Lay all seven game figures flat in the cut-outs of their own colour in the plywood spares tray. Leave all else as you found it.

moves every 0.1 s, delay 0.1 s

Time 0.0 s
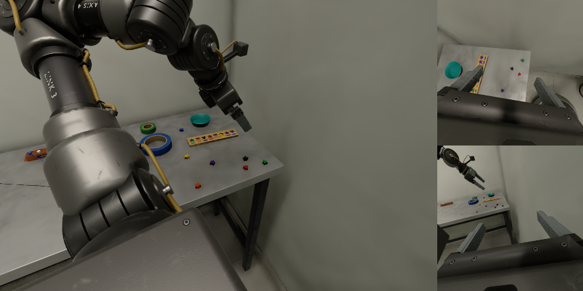C537 R586557262476520595596491526110e625572146 L509564369543580541539524411110e420510353

hold
R500498500 L500497500
R500492500e500492500 L500491500e500492500
R500484500e500484500 L500484500e500483501
R500477500e500477500 L500478499e500477500
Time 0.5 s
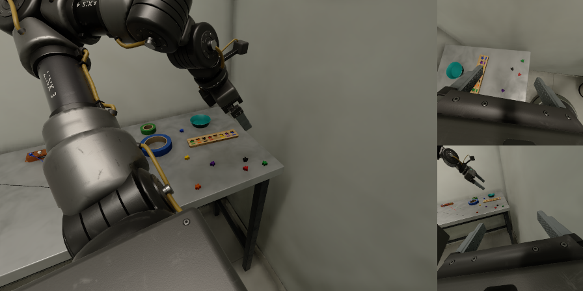C537 R586557262476520595596491526110e625572146 L509563369543580541539524411110e420510352

R500473499e501474501 L500474499e500476498
R500474499e501476501 L500474500e499477498
R500477500e500478501 L500477500e499478499
R500479501e500479500 L500479500e500479500
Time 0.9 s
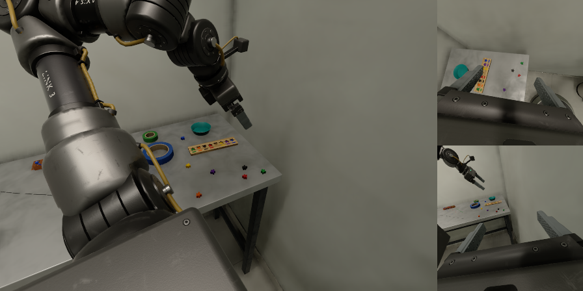C537 R586555262476520595596491526110e625572146 L509562369543580541539524411110e420510352

R500480500e500480500 L500481500e500480501
R500480500e500480499 L500480500e500480501
R499483500e499482499 L500482500e500481501
R500487500e499486498 L500487500e501484503
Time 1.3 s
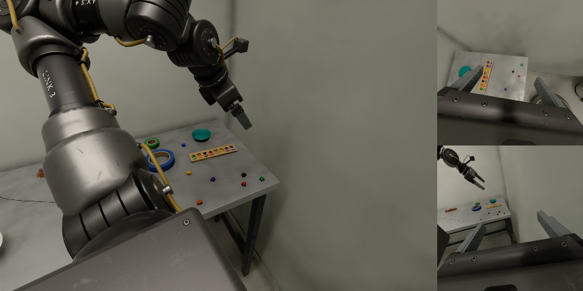C537 R586556262476520595596491526110e625572146 L509563369543580541539524411110e420510352

hold
hold
R500500500
hold
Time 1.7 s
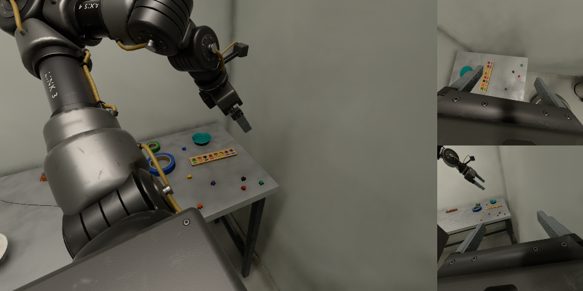C537 R586557262476520595596492526110e625572146 L509564369543581541539524411110e420510353

hold
L492496506498497500500e492500495
L483493514496495500500e484501489
L472494524495492500500e476504484
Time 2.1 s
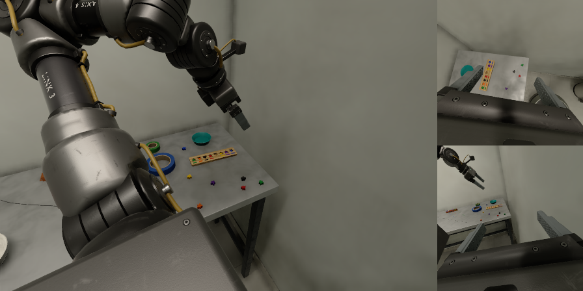C537 R586557262476520595596492526110e625572146 L504562373541582540544520412110e416510351

L464498531495490500500e474501478
L462502533494490500500e476498476
L462505533494490500500e481502482
L465508530494489500500e487500486
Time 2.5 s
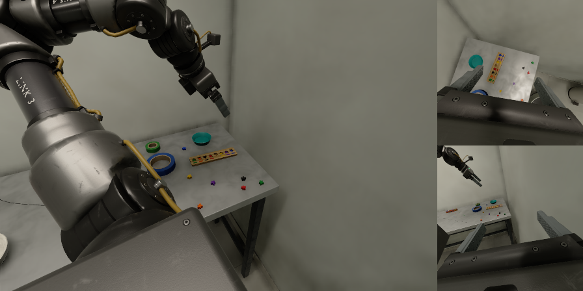C537 R586557262476520595596491526110e625572146 L491563385537585538555513417110e407511342

L467510529493489500500e492497489
L469512527493489500500e495499494
L472514524494489500500e497505500
L477515519495490500500
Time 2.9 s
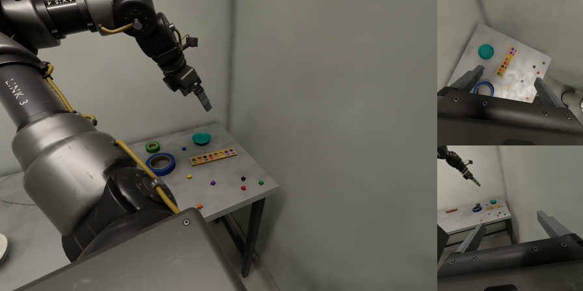C537 R586557262476520595596491526110e625572146 L476569398531589534569504428110e404512339

L483516514495491501500
L490514508496493501500
L496512504498496500500
L499506502499498500500
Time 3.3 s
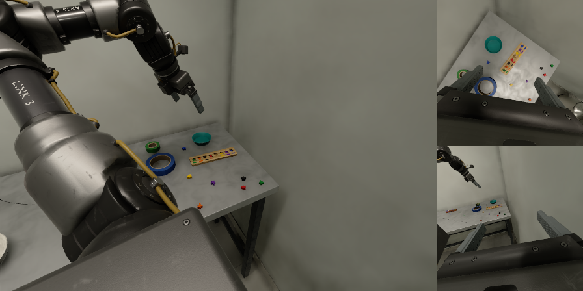C537 R586557262476520595596492526110e625572146 L472574401528590532574500433110e404515341

hold
hold
hold
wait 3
R500498500 L500498499
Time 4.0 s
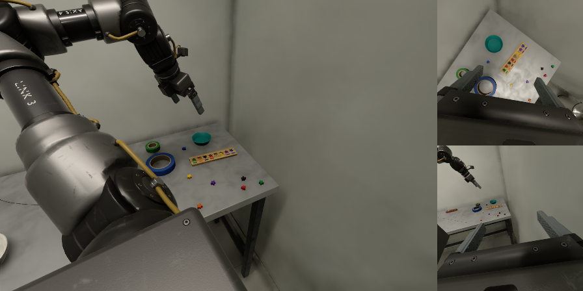C537 R586557262476520595596491526110e625572146 L472575401528591532575500434110e404515342

R500493500e500493500 L500493499e499493500
R500486500e500486499 L500486500e499486500
R500479499e500479500 L500479500e500480500
R500475499e501476501 L500475500e501477499
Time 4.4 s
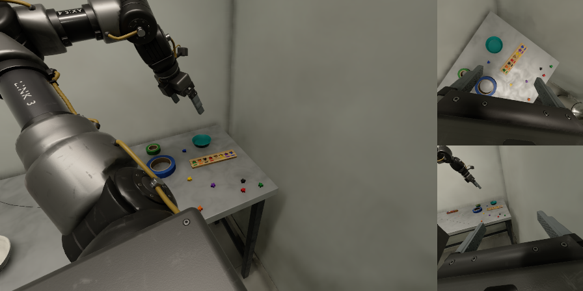C537 R586556262476520595596492526110e625572146 L472574401528591532575500434110e404515342

R500476500e501477501 L500476500e500477499
R500478500e500478501 L500478500e500479499
R500481500e500481500 L500481500e499482500
R500481500e500481500 L500481500e499481500
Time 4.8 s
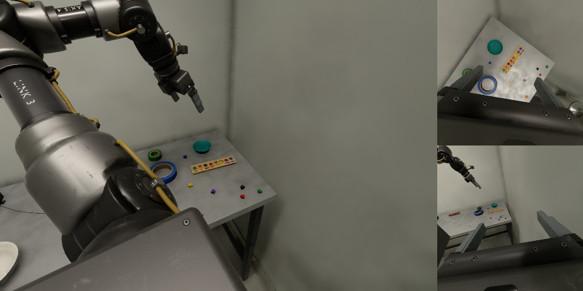C537 R586555262476520595596492526110e625570146 L472573401528591532575500434110e404514341

R500480500e500480500 L500480500e500480500
R500480500e500480500 L500480500e500480500
R500481500e500481500 L500480499e499481500
R500481500e500481500 L500480499e499480500
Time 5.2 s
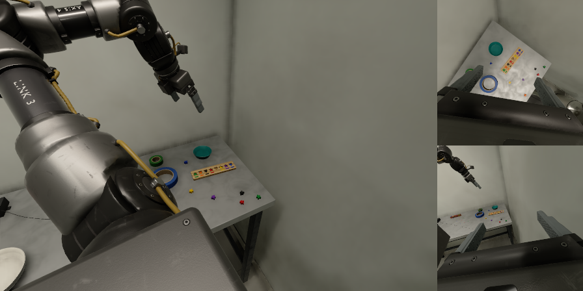C537 R586556262476520595596492526110e625572146 L472573401528591532575500434110e404515341

R499481500e499481499 L500482500e499480500
R499486499e499484498 L500486500e499483501
R500493499 L500493500e499492501
R501498500 Le499498500
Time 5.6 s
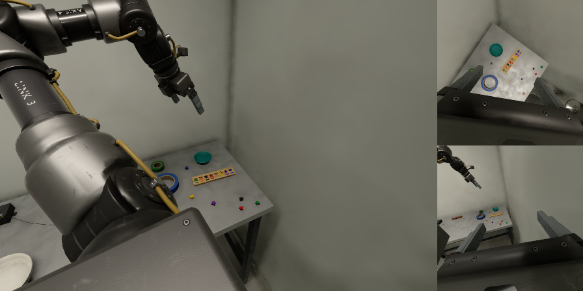C537 R586557262476520595596491526110e625572146 L472575401528591532575500434110e404515342

hold
hold
hold
L498506502500502500460
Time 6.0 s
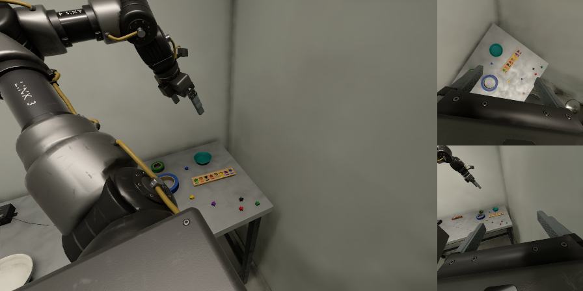C537 R586557262476520595596492526110e625572146 L472575401528591532575500434110e404515342

L497514505500504500460
L495525510500506500460
L493535514500508500460
L492543516500509500460
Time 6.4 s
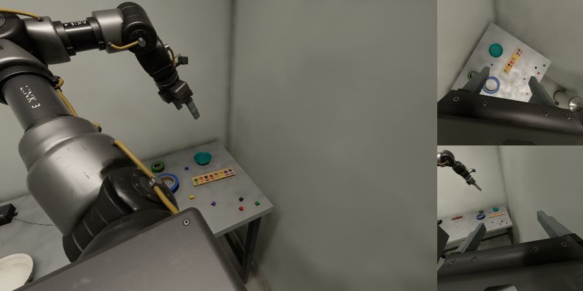C537 R586557262476520595596491526110e625572146 L470587406531591528567500426063e403521344

L491548516500508500460
L491549516501508500471
L491548516501508500500
L492549516500508500500
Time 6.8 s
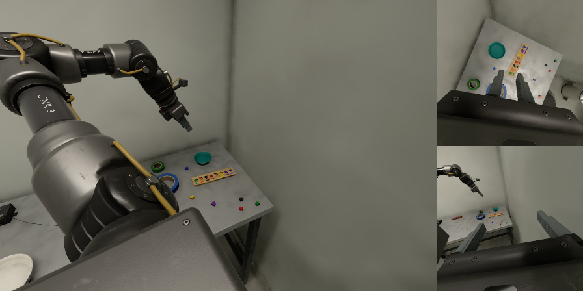C537 R586557262476520595596491526110e625572146 L466606412534591525559500419026e403529349

L492550516500508500500
L492549515501508500500
L492549514501508500500
L493548512500509500500
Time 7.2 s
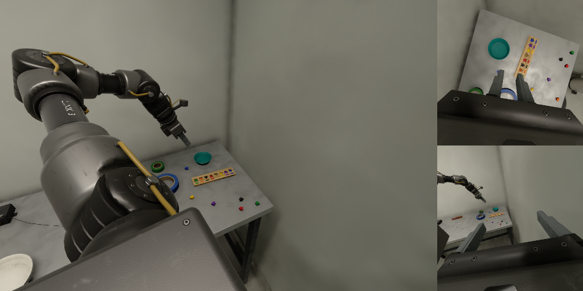C537 R586557262476520595596491526110e625572146 L463628419537591520548500412026e408538356

L493549512500509500500
L494550511501508500500
L495549510501508500500
L495544508500508500500
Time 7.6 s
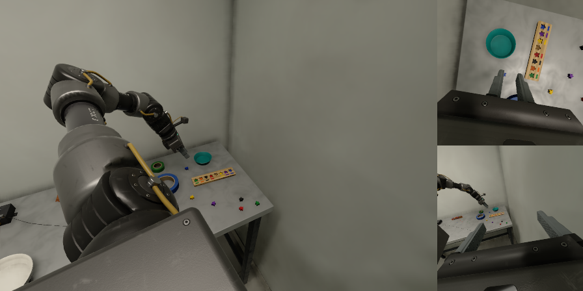C537 R586557262476520595596491526110e625572146 L460649424540591515536500407026e415549363

L496536505500507500500
L498524503501505500500
L499514501501503501500
L500506499
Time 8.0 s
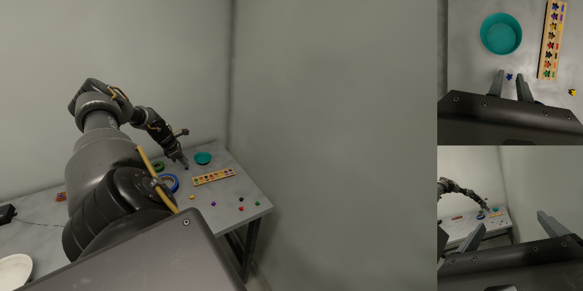C537 R586557262476520595596491526110e625572146 L459661425541591512528500404026e421556367

L500502499
hold
hold
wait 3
L501505499
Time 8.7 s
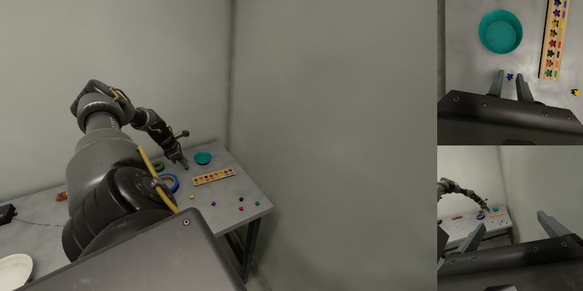C537 R586557262476520595596491526110e625572146 L459662425540591512528500404026e421557367

L502510499
L502511500
L500507501500500499500
hold
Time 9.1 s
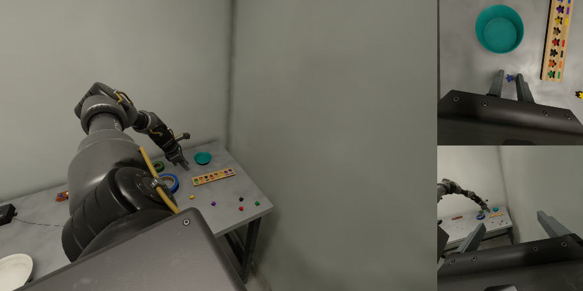C537 R586557262476520595596492526110e625572145 L460666425541590512528500404026e422559368

L500501499
hold
hold
L500499500500500500487
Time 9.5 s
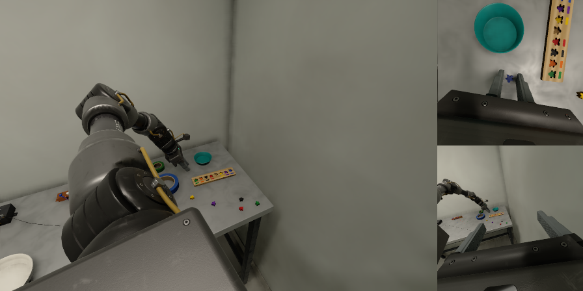C537 R586557262476520595596491526110e625572146 L460666425541590512528500404026e422560368

hold
hold
L500500500
hold
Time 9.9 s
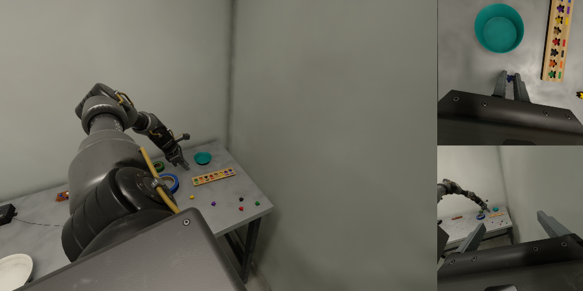C537 R586557262476520595596491526110e625572146 L460666425541590512528500404015e422559368

L500497500
L500493500
L500489500
L500488499
L500492499
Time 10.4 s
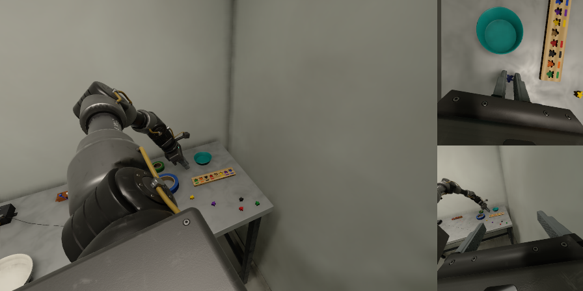C537 R586557262476520595596491526110e625572146 L460662425541590512528500404015e421557367

hold
hold
hold
L501498500500496500500
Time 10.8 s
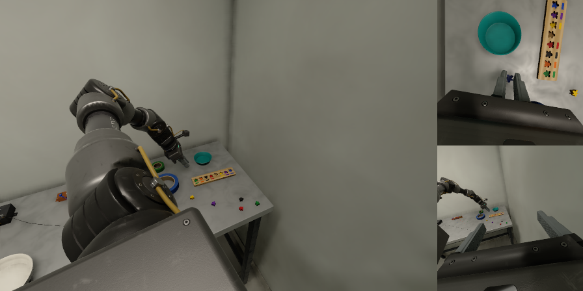C537 R586557262476520595596492526110e625572146 L460661425541590512528500404015e421556367

L503496500500490500500
L506494501500486500500
L509494501500483500500
L512494500500481500500
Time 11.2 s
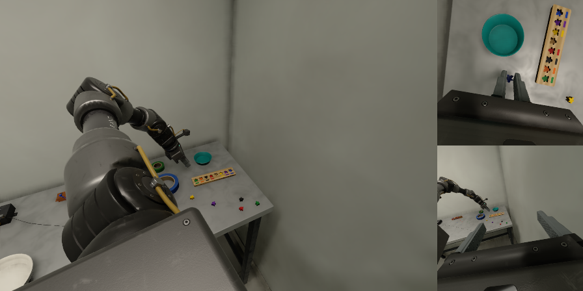C537 R586557262476520595596491526110e625572146 L462659425538590520546500411015e419554366

L515495500500481500500
L518495500500481500500
L521496499500482500500
L525496498500482500500
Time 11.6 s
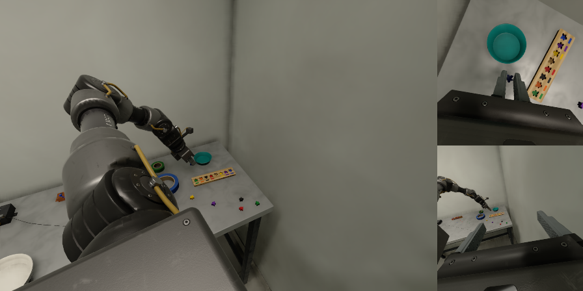C537 R586557262476520595596491526110e625572146 L470657425531590529569500428015e419554366

L527497498500481501500
L527497498500481501500
L527498498500482500500
L528500498500481500500
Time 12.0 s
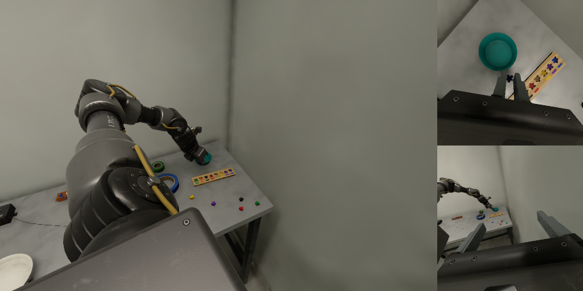C537 R586557262476520595596491526110e625572146 L481656424521590537586500450015e424558369

L528501498500481500500
L527501498500482500500
L527502498500482500500e530515511
L527503497500481500500
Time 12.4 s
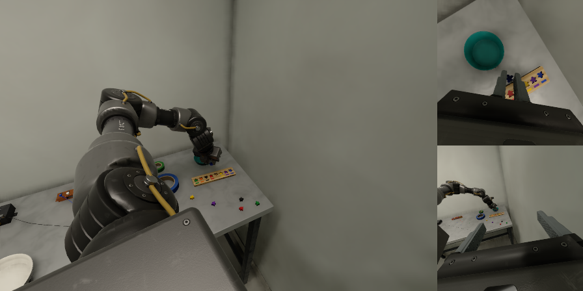C537 R586557262476520595596491526110e625572146 L492656424512590541596500472015e435565373

L527503498500481501500
L523505497500481501500
L521505498500481500500
L518506498500481500500
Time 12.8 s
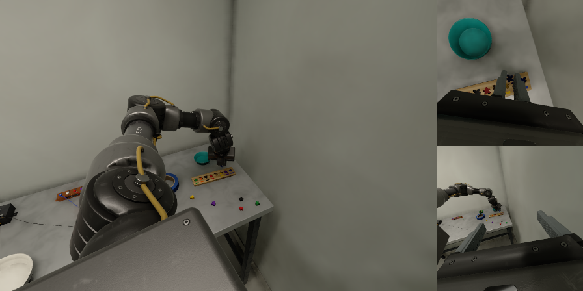C537 R586557262476520595596492526110e625572146 L502658423500590543600500500015e450572377

L515506498500482500500
L511505498500483501500
L508505498500484501500
L506505498500488500500
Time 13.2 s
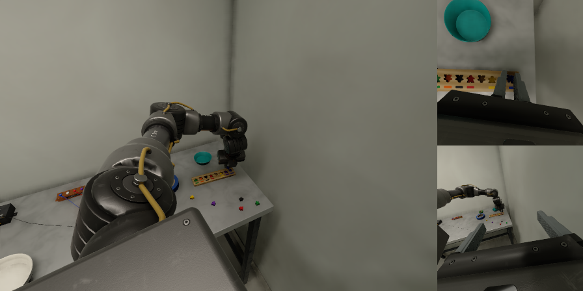C537 R586557262476520595596491526110e625572146 L509661422487591541596500529015e463576378

L504504499500492500500
L501502500500496500500
hold
hold
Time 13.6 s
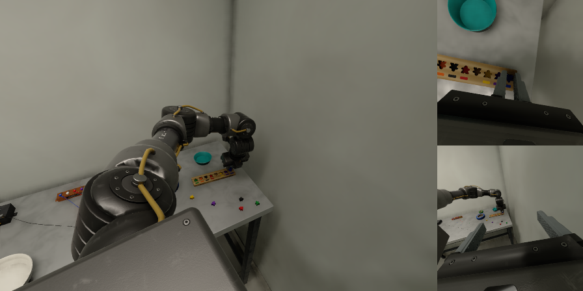C537 R586557262476520595596491526110e625572146 L510662422485591539593500536015e467578378

hold
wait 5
L500502500
L500503500
L500504500
